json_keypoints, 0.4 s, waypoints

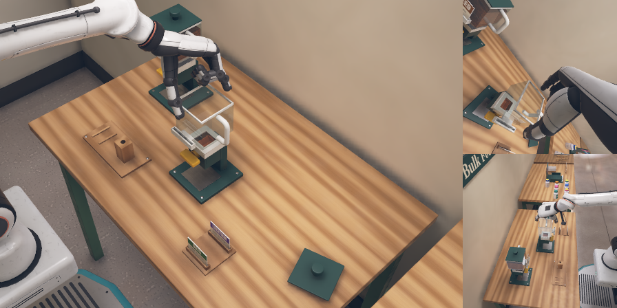R 588 -100 296, 2 -43 -90, 100 0 2, 82, tips 21 -4 177, 21 136 178, 9 62 105, -14 57 93, -31 56 83. Base. Camera 14 -847 1169, 44 49 -75, 76 -65 1
{"arm": {"points": [586.6, -48.3, 404.1, 537.5, -100.2, 295.1, 639.2, -100.2, 296.8], "thumb": [21.4, -3.9, 176.6], "index": [21.1, 136.2, 178.4], "middle": [9.2, 62.0, 105.1], "ring": [-14.2, 57.2, 93.3], "little": [-30.8, 56.0, 83.2]}, "base": [0.0, 0.0, 0.000]}

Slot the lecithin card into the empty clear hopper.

{"arm": {"points": [561.2, -125.4, 411.8, 515.3, -138.6, 290.5, 607.6, -180.5, 303.0], "thumb": [21.5, -4.0, 176.6], "index": [21.1, 137.0, 178.4], "middle": [9.2, 62.1, 105.6], "ring": [-14.3, 57.3, 93.3], "little": [-30.4, 56.0, 84.2]}}
